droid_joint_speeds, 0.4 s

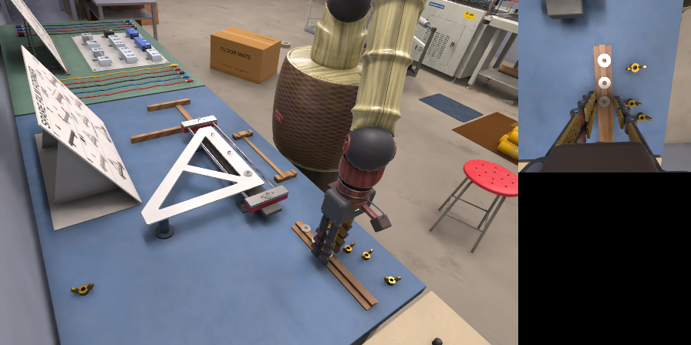R joints -62 35 37 77 0 31 141, 321 535 31, 0 0 -100, -98 -19 0, 36. Torso joints 318. Base. Camera 702 879 605, -36 -69 -63, -92 38 11

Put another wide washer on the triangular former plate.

[0.00, 0.00, 0.00, 0.00, 0.00, 0.00, 0.00, 0.90, 0.000, 0.000, 0.000, 0.000]
